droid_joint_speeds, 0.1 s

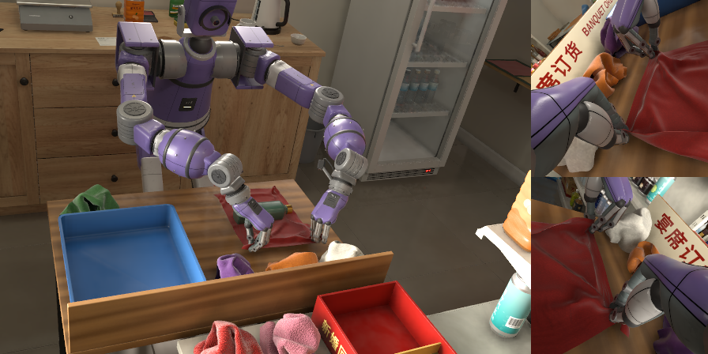R joints 111 16 -84 60 80 -49 -2, 677 13 26, 1 1 -100, 71 71 1, 0, tips 14 37 125, 20 49 125, 4 48 126, -12 47 122. L joints 114 34 -89 52 112 -52 -43, 690 187 31, 1 -1 -100, -63 78 -2, 0, tips 14 -40 125, 19 -50 125, 5 -48 126, -12 -46 122. Torso joints 337. Base. Camera 1686 -533 927, -75 40 -52, 38 91 16

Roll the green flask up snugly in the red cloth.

[0.08, 0.18, 0.04, 0.37, -0.09, -0.07, 0.24, 1.00, 0.000, 0.000, 0.000, 0.000, 0.000, 0.000, 0.000, 0.000, 0.000, 0.000, 0.000, 0.000, 0.07, 0.28, 0.01, 0.53, -0.10, 0.12, 0.29, 1.00, 0.000, 0.000, 0.000, 0.000, 0.000, 0.000, 0.000, 0.000, 0.000, 0.000, 0.000, 0.000, 0.000, 0.000, 0.000, 0.00]
